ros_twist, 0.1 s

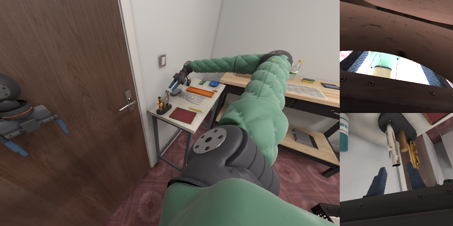R 563 -787 167, 36 61 -70, -87 50 0, 42. L 639 -53 221, 0 0 -100, 0 -100 0, 110. Camera 109 -80 555, 44 -66 -60, -83 -56 0

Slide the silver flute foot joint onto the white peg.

right_twist: {linear: {x: -0.064, y: -0.107, z: 0.151}, angular: {x: 0.00, y: 0.00, z: 0.00}}
right_gripper: {position: 0.042}
left_twist: {linear: {x: 0.000, y: 0.000, z: 0.000}, angular: {x: 0.00, y: 0.00, z: 0.00}}
left_gripper: {position: 0.110}
